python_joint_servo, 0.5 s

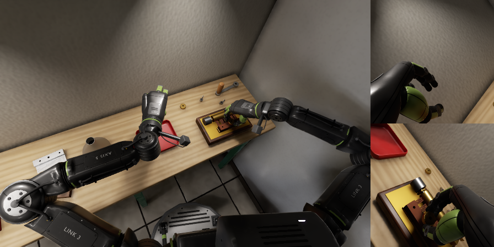R joints 121 52 -113 110 99 -47 13, 487 -147 95, 3 3 -100, 73 69 4, 21, tips 15 29 124, 24 65 125, 6 64 125, -10 42 57, -22 42 51. L joints 114 57 -96 130 34 -64 78, 518 149 216, 64 -9 -76, -74 17 -65, 33, tips 15 -23 125, 23 -70 125, 6 -71 125, -10 -40 66, -22 -39 60. Torso joints 246. Base. Camera 111 175 799, 47 -15 -87, -12 -99 10
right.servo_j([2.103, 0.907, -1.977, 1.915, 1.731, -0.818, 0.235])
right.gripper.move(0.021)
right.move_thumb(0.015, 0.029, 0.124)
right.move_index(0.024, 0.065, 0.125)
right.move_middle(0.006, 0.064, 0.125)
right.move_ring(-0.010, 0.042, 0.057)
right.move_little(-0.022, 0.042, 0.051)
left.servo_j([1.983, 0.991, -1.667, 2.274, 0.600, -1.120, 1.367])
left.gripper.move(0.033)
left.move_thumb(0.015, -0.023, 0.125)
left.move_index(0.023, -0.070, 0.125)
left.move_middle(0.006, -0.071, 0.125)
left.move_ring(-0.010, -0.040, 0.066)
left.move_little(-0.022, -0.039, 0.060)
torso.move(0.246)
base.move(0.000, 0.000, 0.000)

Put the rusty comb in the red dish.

right.servo_j([1.648, 0.775, -1.426, 1.478, 2.158, -1.375, -0.977])
right.gripper.move(0.006)
right.move_thumb(0.016, 0.042, 0.121)
right.move_index(0.022, 0.058, 0.124)
right.move_middle(0.006, 0.057, 0.123)
right.move_ring(-0.011, 0.042, 0.056)
right.move_little(-0.022, 0.041, 0.051)
left.servo_j([1.985, 0.992, -1.667, 2.274, 0.602, -1.120, 1.366])
left.move_thumb(0.015, -0.022, 0.124)
left.move_index(0.023, -0.071, 0.125)
left.move_middle(0.006, -0.071, 0.126)
